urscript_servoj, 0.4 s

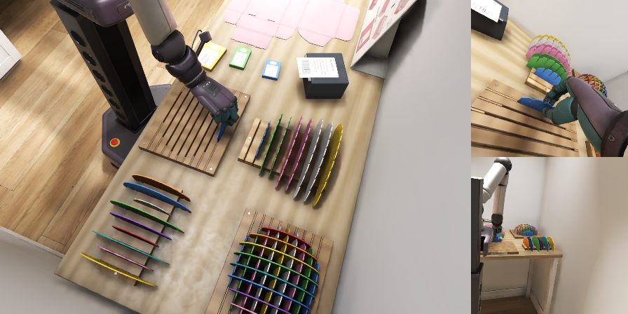R joints 29 47 11 122 -23 -31 -6, 507 -86 63, 14 -2 -99, 99 9 13, 8, tips 14 36 124, 22 59 126, 6 60 126, -10 41 59, -22 41 54. Torso joints 741. Base. Camera 778 -460 754, -23 38 -90, 82 57 3
servoj([0.5052, 0.8262, 0.1844, 2.1251, -0.3931, -0.5465, -0.1092])
rq_move(233)
set_thumb([0.014, 0.036, 0.124])
set_index([0.022, 0.059, 0.126])
set_middle([0.006, 0.060, 0.126])
set_ring([-0.010, 0.041, 0.059])
set_little([-0.022, 0.041, 0.054])
set_torso([0.741])
set_base([0.000, 0.000, 0.0000])

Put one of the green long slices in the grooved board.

servoj([0.6273, 0.6261, 0.3493, 2.1078, -0.5379, -0.3041, 0.0323])
rq_move(231)
set_thumb([0.015, 0.036, 0.124])
set_index([0.024, 0.059, 0.125])
set_middle([0.007, 0.059, 0.125])
set_ring([-0.010, 0.041, 0.065])
set_little([-0.021, 0.039, 0.059])
set_base([0.000, 0.000, 0.0002])
